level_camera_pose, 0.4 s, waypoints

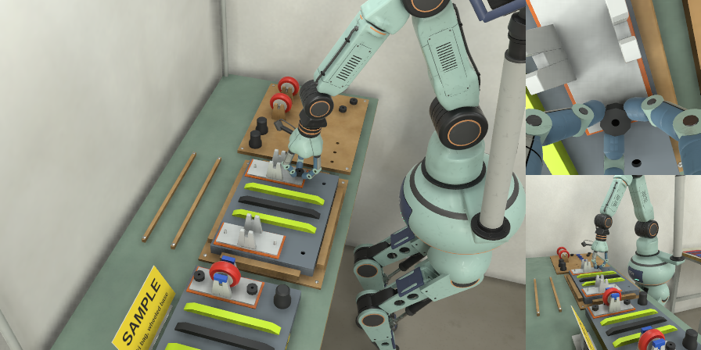R 110 1020 1118, -11 99 5, 91 8 42, 19, tips 0 -16 145, 16 9 146, -15 9 145. Base. Camera 1074, 1 68 73, 100 -1 0
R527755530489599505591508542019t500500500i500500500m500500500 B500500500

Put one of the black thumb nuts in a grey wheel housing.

R527755530489599506591507541006t500499500i501501500m499500500
